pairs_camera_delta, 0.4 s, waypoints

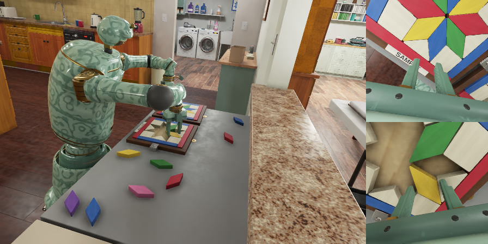R -47 51 1176, -8 90 43, 86 -15 48, 49. L -98 -142 1460, -9 90 42, 24 43 -87, 29. Base. Camera 592, 8 -90 -43

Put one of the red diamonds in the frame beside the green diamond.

R: position x=+0 y=-1 z=-1 grip=+5 | L: position x=+0 y=+0 z=+0 | base forward=+0 left=+0 turn_left=+0.0
